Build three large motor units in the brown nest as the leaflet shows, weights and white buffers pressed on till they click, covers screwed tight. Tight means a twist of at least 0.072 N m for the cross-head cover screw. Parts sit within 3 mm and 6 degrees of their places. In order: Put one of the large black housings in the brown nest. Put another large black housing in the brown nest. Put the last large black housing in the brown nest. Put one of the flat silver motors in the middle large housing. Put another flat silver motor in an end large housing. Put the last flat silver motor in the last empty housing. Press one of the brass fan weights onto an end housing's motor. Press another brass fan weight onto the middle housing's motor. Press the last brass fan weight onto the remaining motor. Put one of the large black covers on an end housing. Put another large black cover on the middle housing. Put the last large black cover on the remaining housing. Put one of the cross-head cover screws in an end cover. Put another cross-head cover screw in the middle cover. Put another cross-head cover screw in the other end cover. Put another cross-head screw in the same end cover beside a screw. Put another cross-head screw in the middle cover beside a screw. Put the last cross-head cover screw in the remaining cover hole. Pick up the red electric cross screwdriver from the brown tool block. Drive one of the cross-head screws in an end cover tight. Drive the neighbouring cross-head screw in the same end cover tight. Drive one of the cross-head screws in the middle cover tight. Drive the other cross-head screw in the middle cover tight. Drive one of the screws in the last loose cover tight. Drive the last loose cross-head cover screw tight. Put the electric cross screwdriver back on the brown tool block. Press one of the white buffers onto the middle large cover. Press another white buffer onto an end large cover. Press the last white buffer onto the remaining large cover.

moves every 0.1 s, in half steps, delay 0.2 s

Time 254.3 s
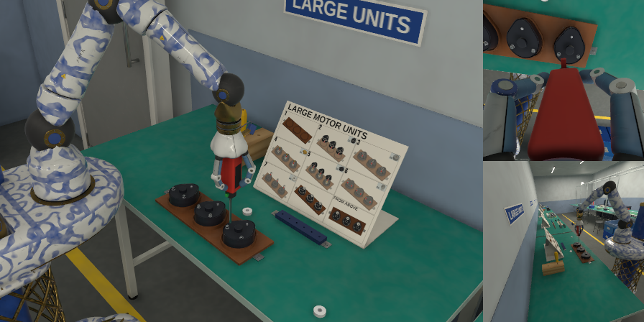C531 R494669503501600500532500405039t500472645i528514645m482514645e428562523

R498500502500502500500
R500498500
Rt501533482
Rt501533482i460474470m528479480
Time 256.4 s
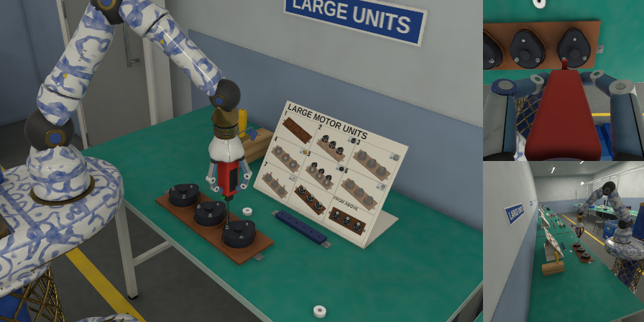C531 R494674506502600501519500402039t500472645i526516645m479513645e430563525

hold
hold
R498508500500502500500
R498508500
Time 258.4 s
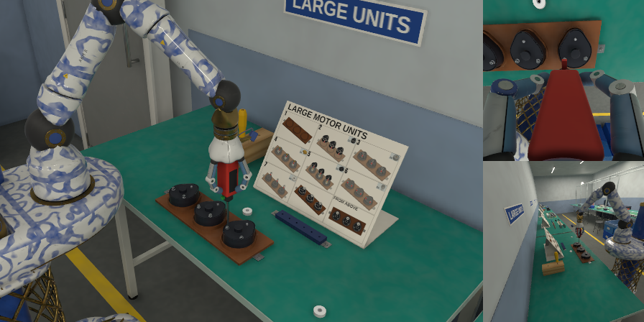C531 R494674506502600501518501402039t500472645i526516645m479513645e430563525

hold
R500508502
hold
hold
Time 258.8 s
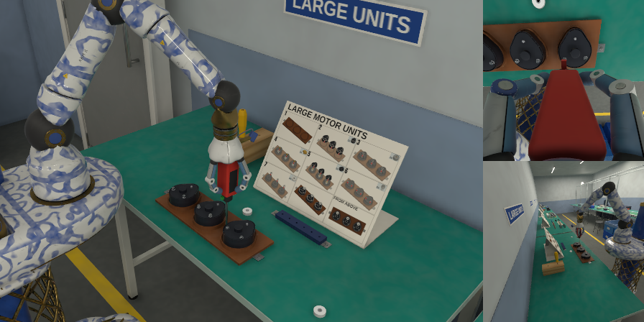C531 R493674506502600501517501401039t500472645i526516645m479513645e430563526

hold
hold
Rt501533482m528482482
R500504498
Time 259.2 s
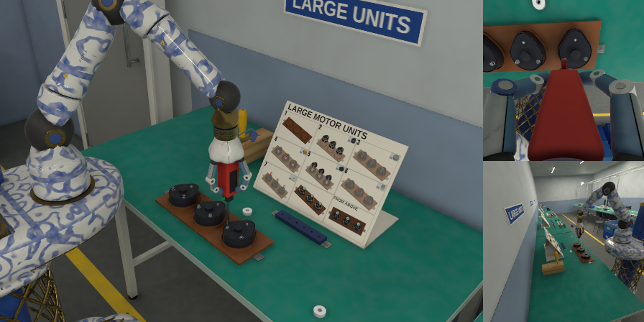C531 R494675506502600501517501401039t500472645i526516645m480513645e430563525

hold
R500506500
hold
R498506500
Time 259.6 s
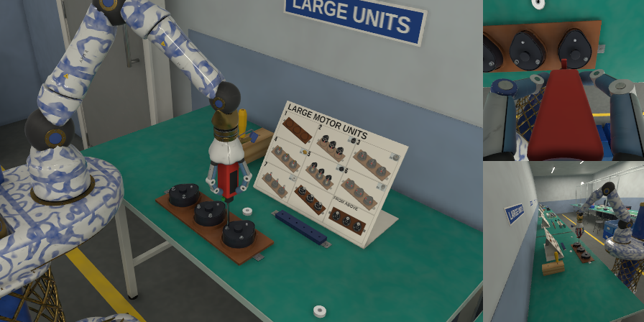C531 R494675506502600501517501401039t500472645i526516645m479513645e431564525

R498508500
hold
R498506498500502502500
hold
R498508500
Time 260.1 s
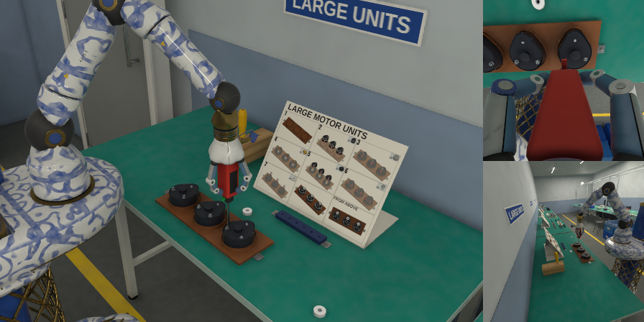C531 R494675506502600501517501401039t500472645i526516645m480513645e431564525

R500498500500500500500
Rt501533482m526480483
hold
hold
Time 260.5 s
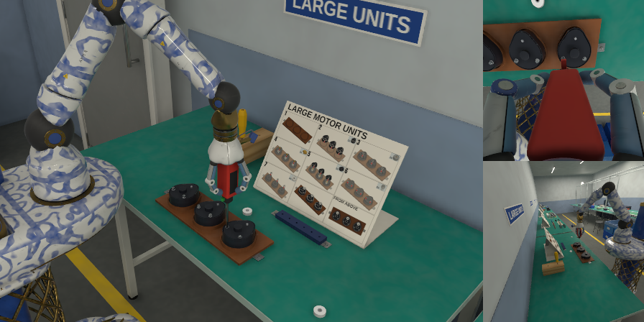C531 R493675505502600501517501401039t500472645i527515645m481514645e430563525

hold
hold
hold
hold
Rt501533482i462473472
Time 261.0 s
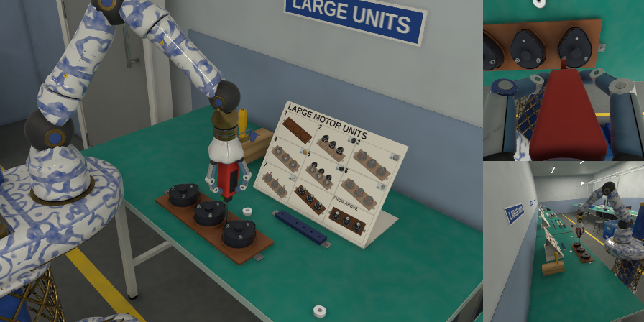C531 R493674506501600501517501402039t500472645i527515645m480514645e430563525

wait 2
R504500500500484498500t501533482i461473471m525480484
R504498500500470498500
R502496500498478498500t501533482i460472469
hold
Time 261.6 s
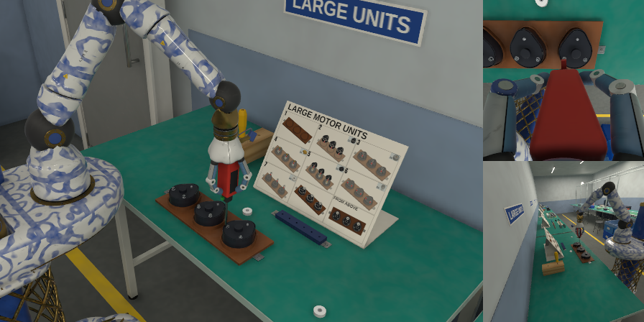C531 R493675506501600501525501403039t500472645i526516645m479513645e430563525

R500496500500498498500
R502498500
Rt501533482i463470469m529483483
hold
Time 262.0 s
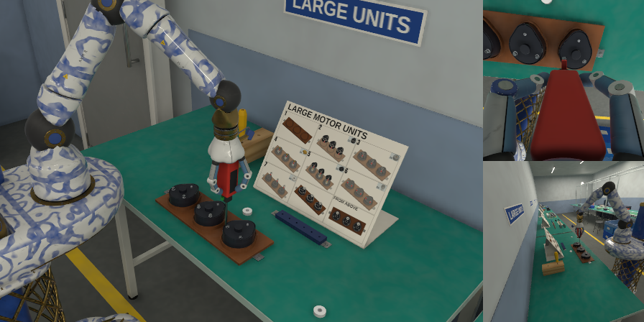C531 R494674506501600501532500405039t500472645i524517645m477511646e430563524

R500498500500496498500
R500498500500492498500t501533482i464469470m529484483
R500498500500492498500
R502494500
R500482500500498500500
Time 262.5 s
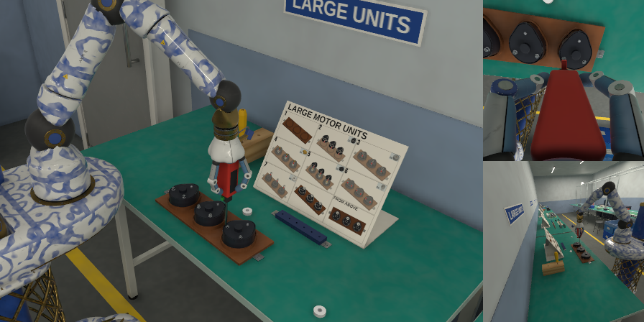C531 R493674506501600501535500406039t500472645i524517645m478512646e430563524

R498470504498502500500
R481464517498510500500t501533481i465469470
R464466532500516500500
R452484542500518500500
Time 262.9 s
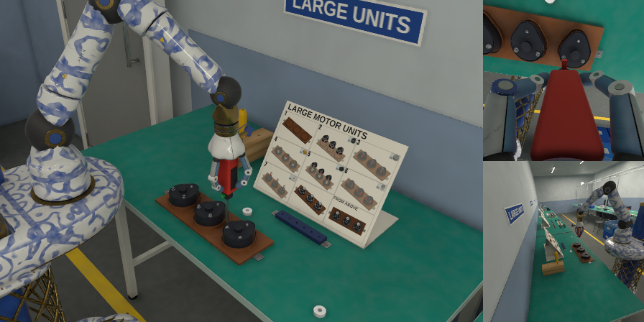C531 R494672506501600500536500407039t500472645i525517646m478512646e428562524

R450504546500516502500t501533482i466469472m529484483
R460512536500512502500
R475512523500508500500
R488508509
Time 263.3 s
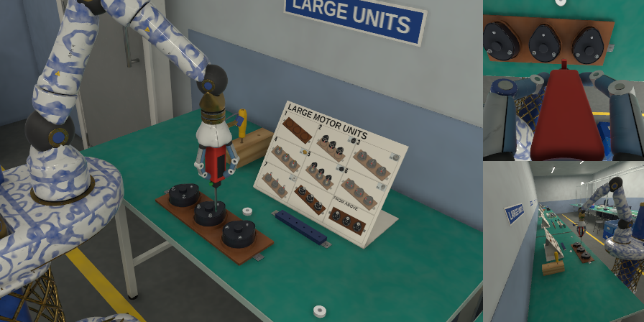C531 R484668514501600500524499403039t500472645i525516646m478512646e419557525

hold
hold
hold
hold
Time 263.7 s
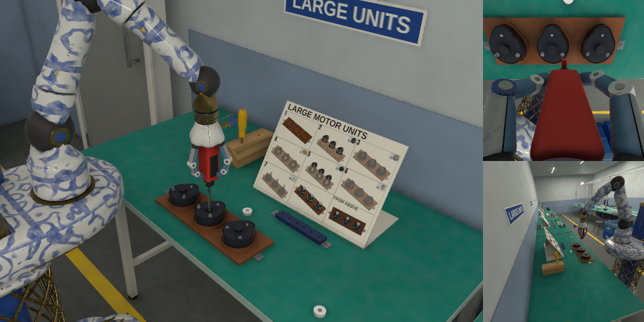C531 R481670517501600500521499402039t500472645i525516646m478513646e417557526

R502510502
R504520504
R502514504500502502500
hold
hold
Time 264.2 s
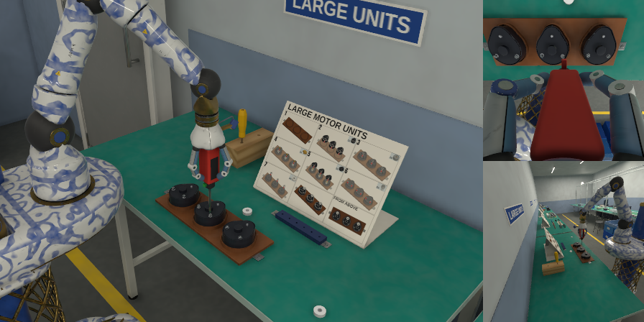C531 R482672518501600500521499402039t500472645i525516646m478513646e419558527

hold
hold
R500500500i466468471m528485483
R502506500
R504510500
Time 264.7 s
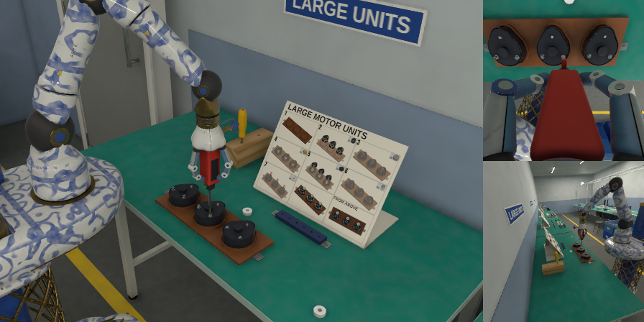C531 R482673518500600500520500402039t500472645i525516646m478513646e419558527

R502510500
R500510500
hold
hold
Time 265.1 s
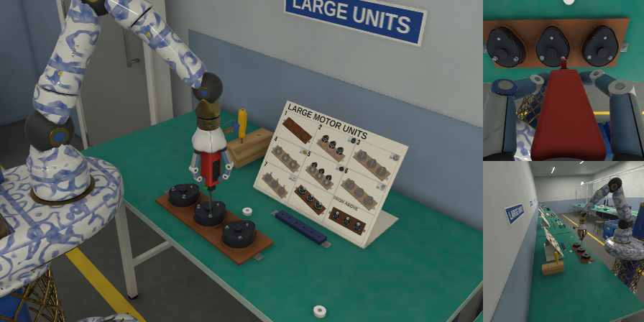C531 R482674518500600500520500402039t500472645i526516646m479513645e421559528

hold
hold
R498508500500502500500t501533482m526484485
hold
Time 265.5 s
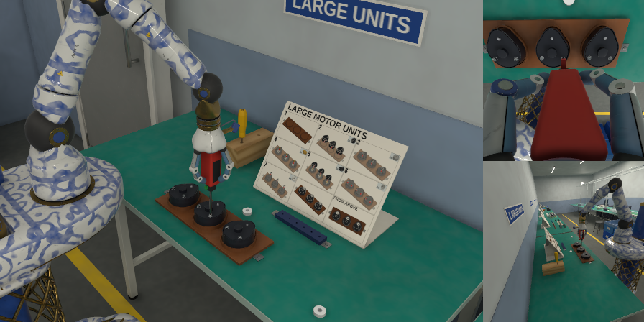C531 R482674518500600500520500402039t500472645i527515646m480513645e421559527

R500508500
R500508500498500500500
hold
hold
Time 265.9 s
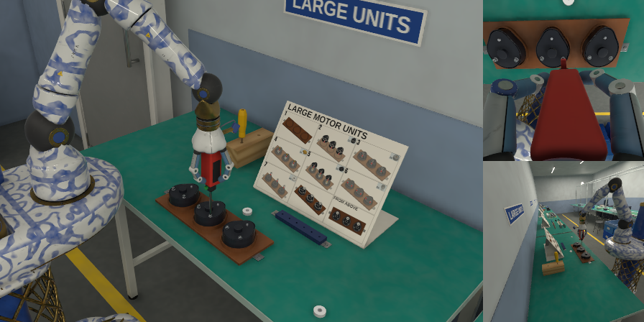C531 R482674518501600501519500402039t500472645i527515646m480513645e421559527

R500510500t501533482m525483485
hold
hold
R498508500
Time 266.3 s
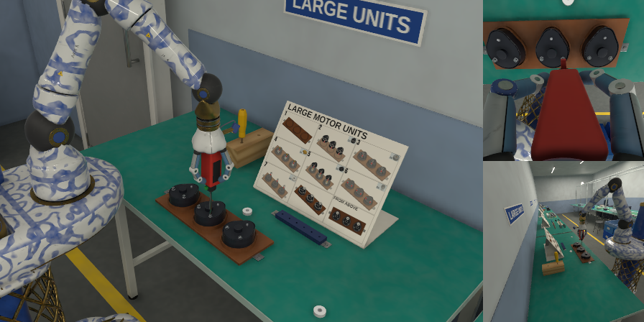C531 R482675518501600500519500402039t500472645i527515646m480513645e421559527

hold
R500508500498502500500
hold
hold
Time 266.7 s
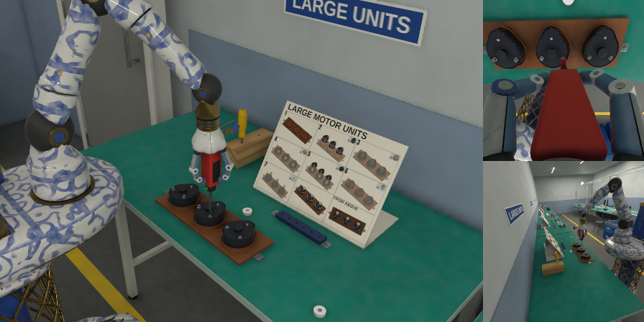C531 R482675518501600500519500402039t500472645i527515646m480513645e421559527

R498508500
hold
R500508500t501533481i464470471m524483485
hold
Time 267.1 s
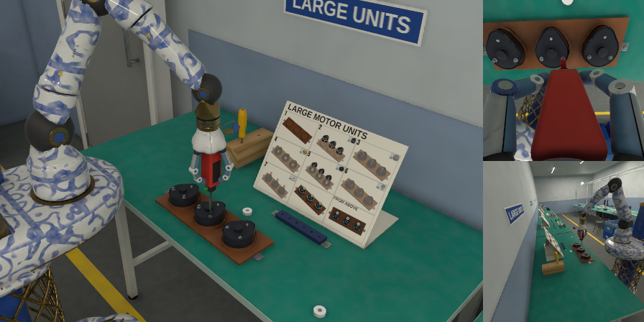C531 R482675518501600500518500402039t500472645i527515646m480513645e421559528

hold
R498508500500502500500
Rt501533482
hold
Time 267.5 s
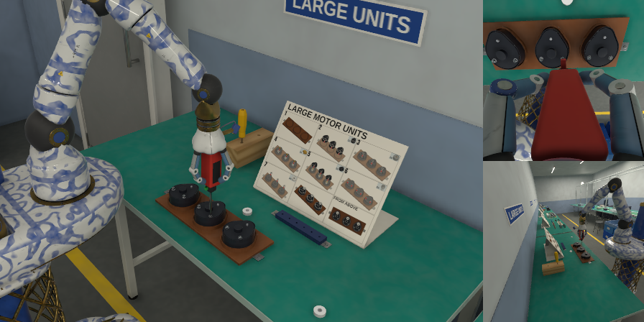C531 R482675518501600500518500402039t500472645i527515646m480513645e421559528

R500510502
hold
hold
hold
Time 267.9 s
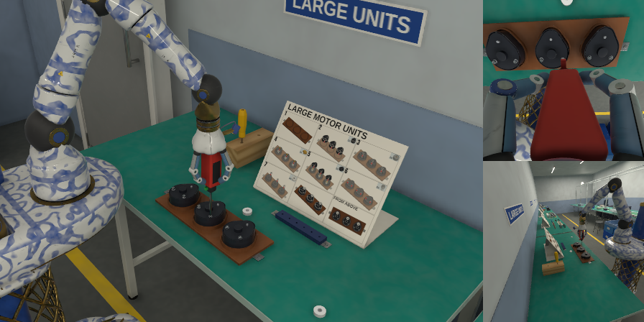C531 R482675518501600500517500401039t500472645i527515646m480513645e421559528

R498508500t501533482i464471471m523483486
hold
hold
hold
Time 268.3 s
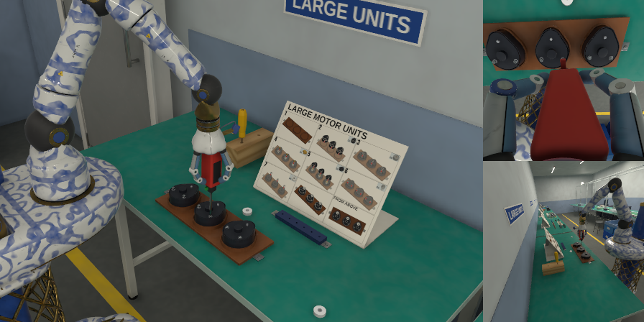C531 R482675518501600500518500402039t500472645i528515646m481514645e421559528

R502498500500500500500t501533482i461472471m520480487
Rt501533482i461473471
Rt501533482m517478487
Rt502533482i456477470m514476487
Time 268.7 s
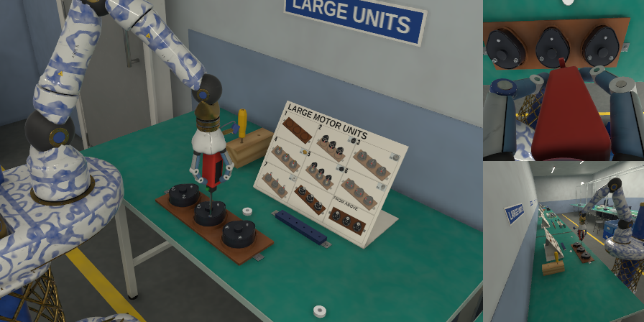C531 R482675518501600501518500402039t500472645i531513646m484515644e421559527

Rt502533482i455478470
Rt502533482i455479470m512474487
Rt502533482
Rt502533482i454480470m512473487
Rt502533482
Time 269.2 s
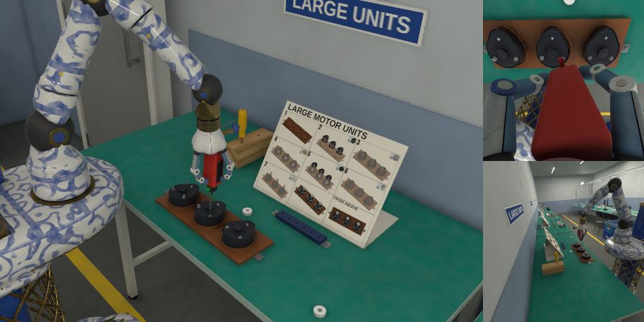C531 R482675518500600501520501402039t500472645i533511646m486516644e421559527

Rt502533483m513472487
Rt502533483i454480470m513472486
Rt502533483i454481470m513471486
Rt502533482m513471485
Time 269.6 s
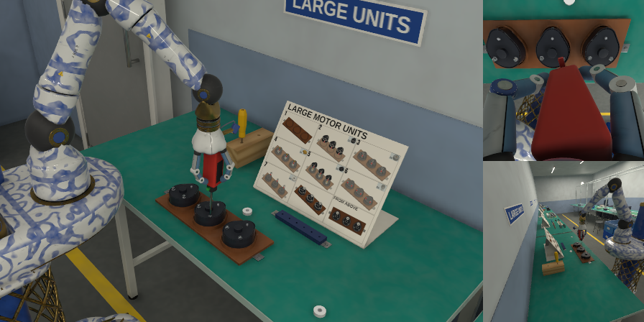C531 R482675518500600501520501402039t500472645i532511646m485516645e421559527

Rt502533483i453481469m513470485
Rt502533483i453481468
Rt502533482i452481467m513469484
Rt502533483
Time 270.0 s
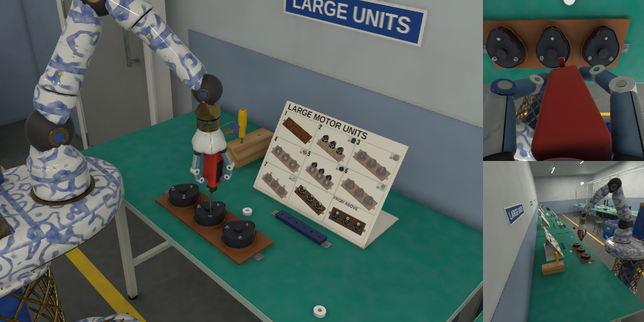C531 R482675518500600501520501402039t500472645i532512646m485515645e421559527

R500500500500500498500t502533482m513469484
R500498500500482498500t502533483i452481467
R500498500500466498500t502533483i452482467m513469484
R500498500498460500500t502533482
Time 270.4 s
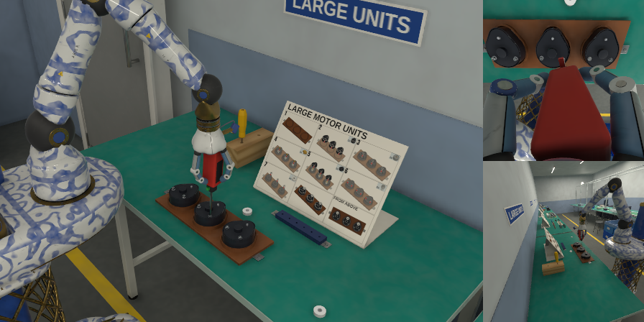C531 R482675518501600501524501403039t500472645i531512646m484514645e421559527

R500498500498460498500t502533482m518471483
R500498500500460498500t502533482i459477468m521474482
R500498500500460498500t502533482i462475469m524477482
R500498500500460498500t502533482i465474470m527479482
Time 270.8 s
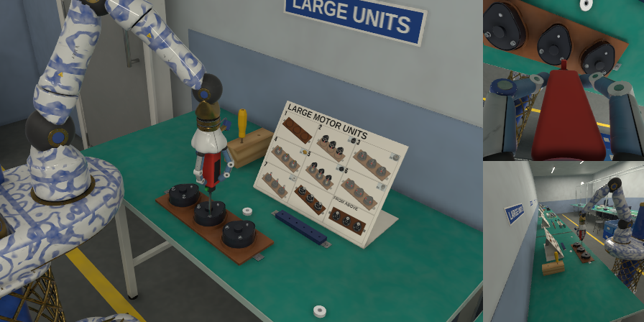C531 R482675518501600500554500416039t500472645i521518645m475508646e421558525

R500498500500466498500t502533483i468472471m529482483
R500496498500482498500t501533482i470470471m531485483
Rt501533482i472469472m533487483
Rt501534482i473468472m534488483
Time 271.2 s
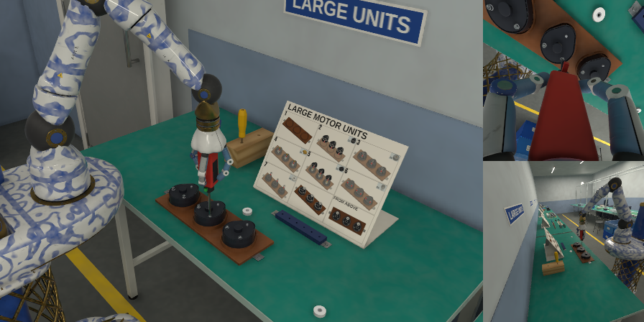C531 R482675518501600500576499435039t500472645i515521644m470504646e421558523

Rt501533482i473467471m534489482
R500498500500500500500
R500498500500498500500t501533482i473466471m535490482
R500498500500490498500t501533482i474465471
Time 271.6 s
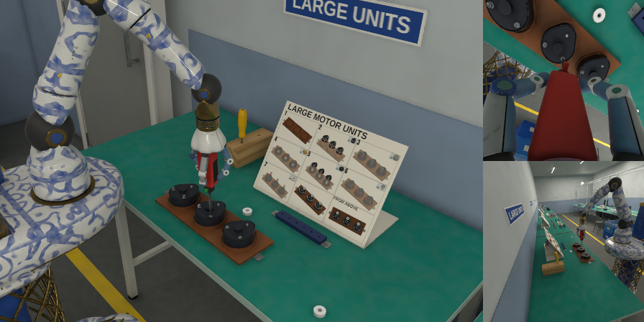C531 R482675518501600500576499435039t500472645i516520644m471505646e421558523

R500498500500480498500t501533482i474464471m535491482
R500496500500484500500i474464472
R500494500500492500500
R500482502500502500500i472465472m533490483
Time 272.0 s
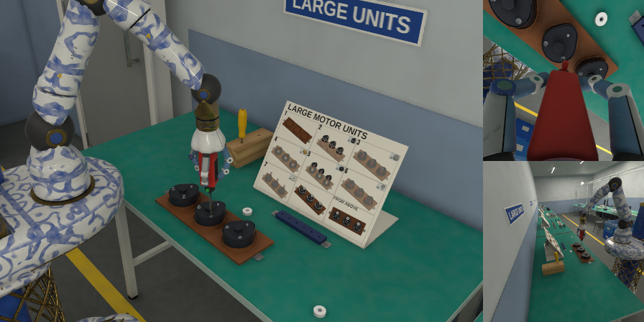C531 R482675518501600500582499442039t500472645i519519644m474508646e421558522

R496468504498514500500
R483468513498542500500
R469478527500566500500
R460490534500576502500m526486484
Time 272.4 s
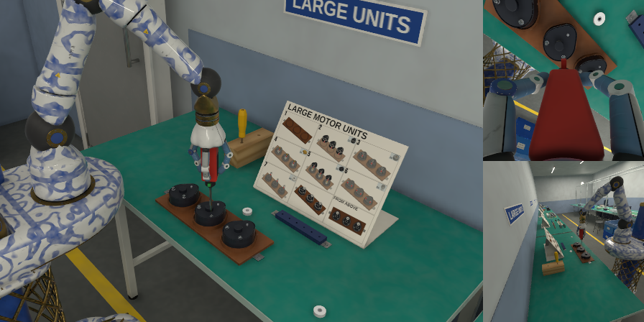C531 R482671519501600500580499440038t500472645i525516645m478511646e418557522

R458496534500576502500
R469502527500562500500
R479504517500544500500
R492502508500524500500
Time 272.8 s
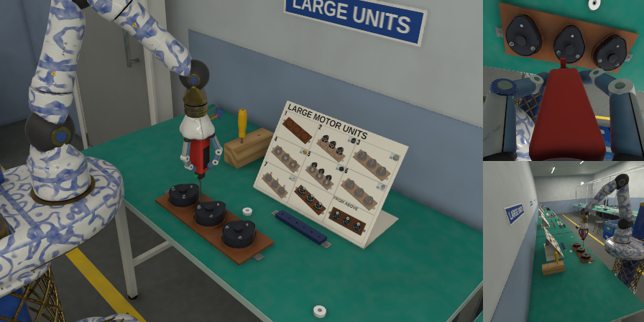C531 R474669525501600499539499408038t500472645i527514646m480512645e411554523

R498500502
hold
Rt501533482m524485484
hold
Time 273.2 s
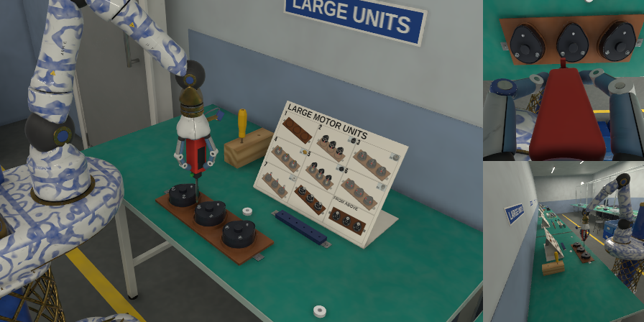C531 R472670527501600499519499402038t500472645i527514646m480512645e409554524

hold
hold
hold
hold
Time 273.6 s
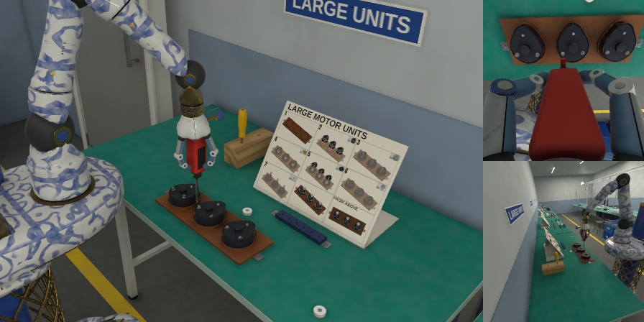C531 R472670527501600499519499402038t500472645i527514646m480512645e410554524

R504508506
R506518510t501533482m524485485
R506514508
hold
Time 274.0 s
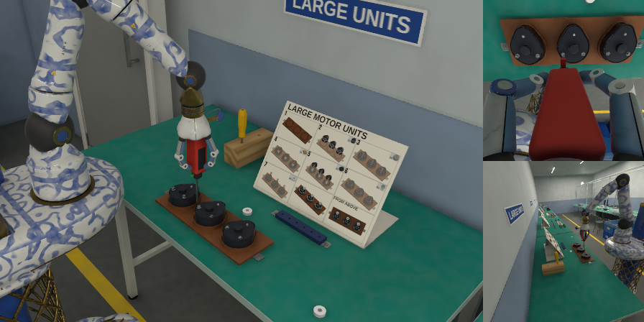C531 R472671528501600499519499402038t500472645i527514646m480512645e410554524

hold
hold
hold
hold
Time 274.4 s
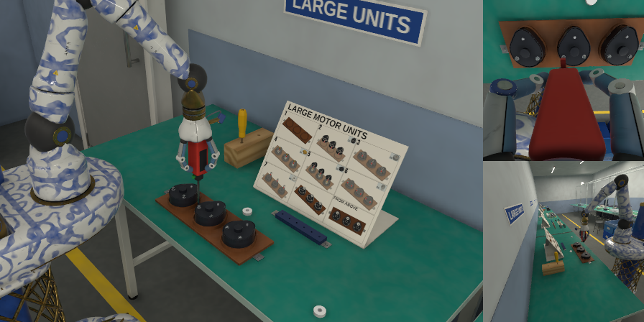C531 R473673529501600499519499402038t500472645i527514646m480512645e412555526

R500502498
R502506498t501533482m523484485
R502508500
R500508500
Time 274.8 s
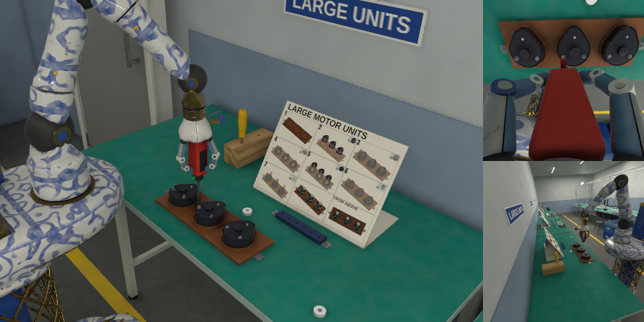C531 R473673529501600499519499402038t500472645i527514646m480512645e412555526

R498510500
R500510500
R500510500500502500500t501533482m522485486
R498508500
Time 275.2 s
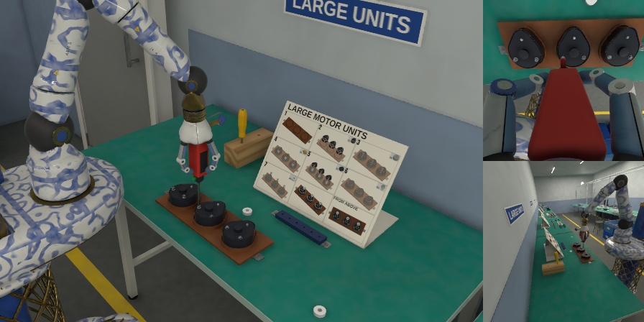C531 R473674529501600500519499402038t500471645i527514646m480511645e413556527

R498508500
hold
hold
hold
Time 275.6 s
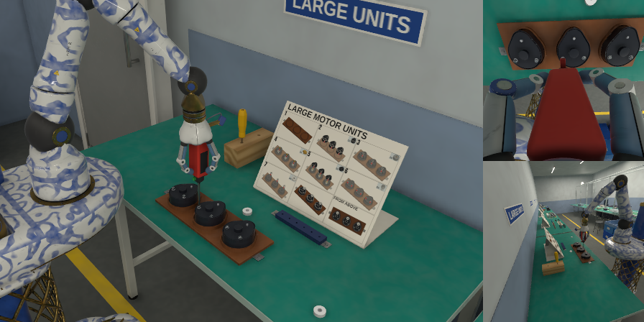C531 R473674529502600500518500402038t500471645i527514646m481511645e413556527

R498508500
Rt501534482i464470470m521485487
hold
R500508500
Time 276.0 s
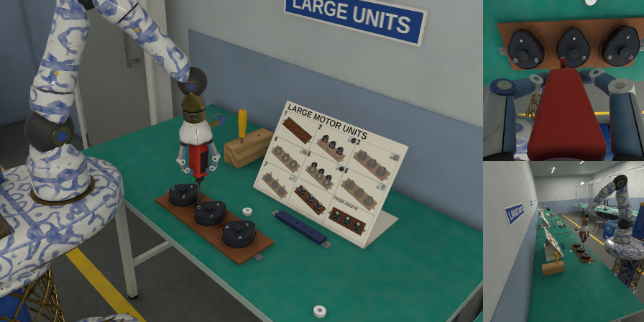C531 R473674529502600500518500402038t500471645i527514646m481511645e413556527

R500508500500502500500
hold
hold
hold
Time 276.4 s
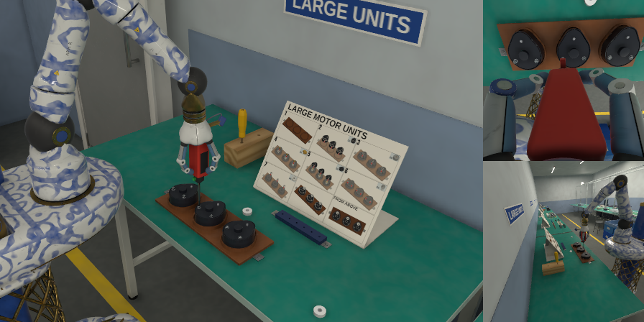C531 R473675529502600500518500402038t500471645i527514646m480511645e413556527

R498508500
hold
hold
R500508500t501534482i464471471m520485488
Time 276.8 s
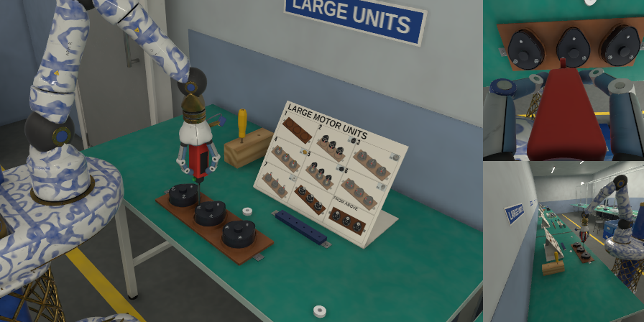C531 R473675529502600500517500401038t500471645i527514645m480511645e413556527

hold
hold
R500508500500502502500
hold
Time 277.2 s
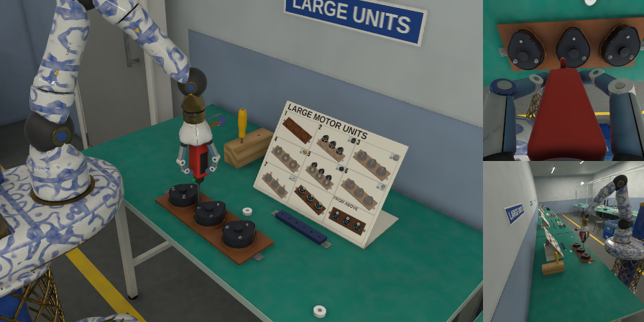C531 R473675529502600500517500401038t500471645i527514646m480511645e413556527

R498508500t501534482
Rt501534482
R498508500t501534482
Rt501534482
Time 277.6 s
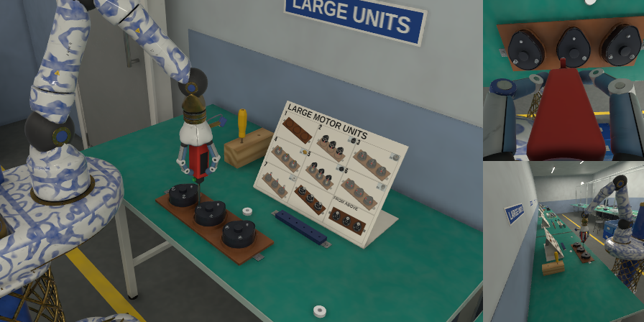C531 R473675529501600500516500401038t500471645i527514645m480511645e414556527

Rt501534482
Rt501534482m520485489
Rt501534482
Rt501534482
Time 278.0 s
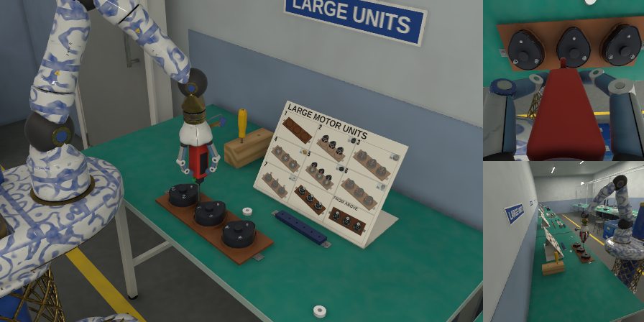C531 R473675529501600500516500401038t500471645i527514645m480511645e414556527

Rt501534482
Rt501534482
Rt501534482
R500508502498502500500t501534482
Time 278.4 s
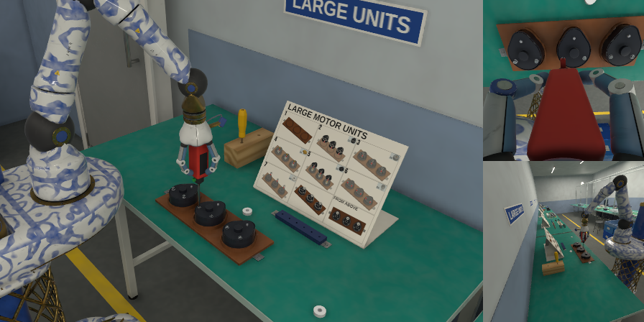C531 R473675529501600500516500401038t500471645i527514645m480511645e414556527

Rt501534482m519484488
R500498500500500500500t501533482
Rt502533482i462471470
Rt502533482i462472470m517482488
